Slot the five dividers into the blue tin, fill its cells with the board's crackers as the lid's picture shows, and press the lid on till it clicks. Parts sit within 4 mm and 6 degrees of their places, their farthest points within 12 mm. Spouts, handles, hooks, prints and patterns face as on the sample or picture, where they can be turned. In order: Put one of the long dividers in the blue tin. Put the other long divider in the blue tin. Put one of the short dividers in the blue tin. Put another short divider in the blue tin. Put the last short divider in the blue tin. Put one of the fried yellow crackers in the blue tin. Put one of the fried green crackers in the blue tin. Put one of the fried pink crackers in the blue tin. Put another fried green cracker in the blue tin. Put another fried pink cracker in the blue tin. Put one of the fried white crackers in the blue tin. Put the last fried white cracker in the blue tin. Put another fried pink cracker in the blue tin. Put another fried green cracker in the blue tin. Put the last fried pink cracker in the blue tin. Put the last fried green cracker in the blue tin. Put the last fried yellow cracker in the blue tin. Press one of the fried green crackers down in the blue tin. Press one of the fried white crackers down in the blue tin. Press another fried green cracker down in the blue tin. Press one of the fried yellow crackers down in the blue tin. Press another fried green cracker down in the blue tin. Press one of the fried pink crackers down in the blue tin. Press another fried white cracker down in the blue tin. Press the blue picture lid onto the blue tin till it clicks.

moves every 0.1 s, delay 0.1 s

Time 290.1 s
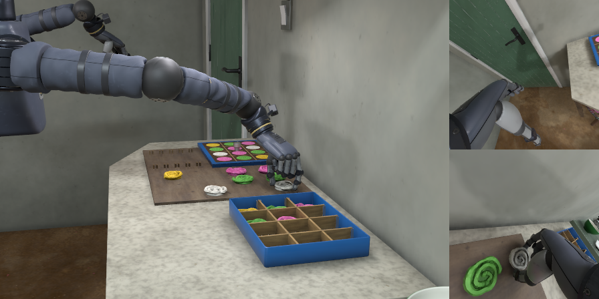C514 R539600576500600500581500441031t515515625i515578625m506543566r490540559l479540554e468529531 L404540728500600500432500427096t515512623i521394624m504394625r487393622l472396602e308510713

R500483500
R500471499
R500464494500501500500m500501498r500501499l500501498
R504469476502503499500
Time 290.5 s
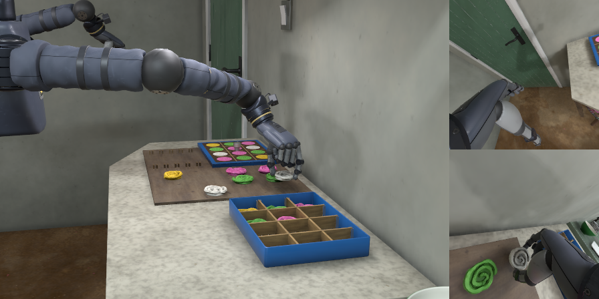C514 R539589575500600500581500441031t515514625i515578625m506544564r490541557l478541552e468523528 L404540728500600500432500427096t515512623i521394624m504394625r487393622l472396602e308510713

R508479458503505498500
R511489447504507497500m500501500r499501499e493491463
R511495446504507497500
R510499446504507497500
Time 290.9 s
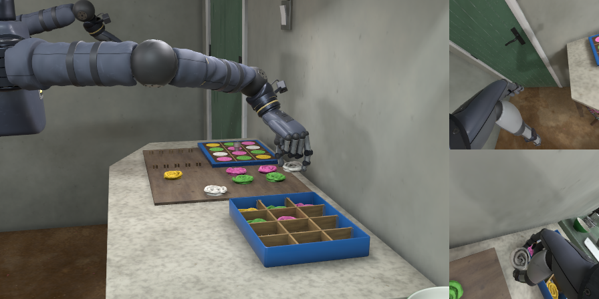C514 R543583554505600505575500434032t515514625i515578625m506545563r490542556l478542551e465519513 L404540728500600500432500427096t515512623i521394624m504394625r487393622l472396602e308510713

R510500446504507496500
R511501446503507496500
R510504447503507497500e488502475
R509507452503507497500e490502480
